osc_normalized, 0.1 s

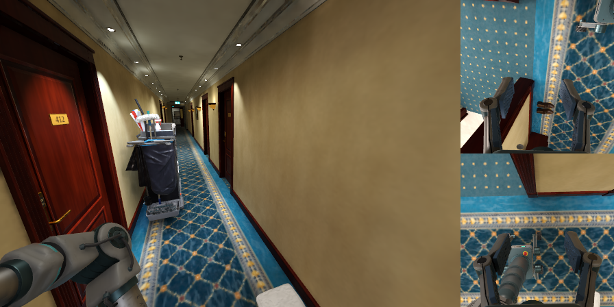R 373 -193 1295, 42 -1 -91, -1 -100 0, 70. L 372 165 1296, 26 0 -97, -97 1 -26, 60. Base. Head -110 15. Camera 4 -90 1652, -34 -90 -26, -94 35 0

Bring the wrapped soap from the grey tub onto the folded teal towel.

[0.000, 0.000, 0.000, 0.000, 0.000, 0.000, -0.45, 0.000, 0.000, 0.000, 0.000, 0.000, 0.000, -0.26, 0.000, -0.132, -0.001, 0.000, 0.000]
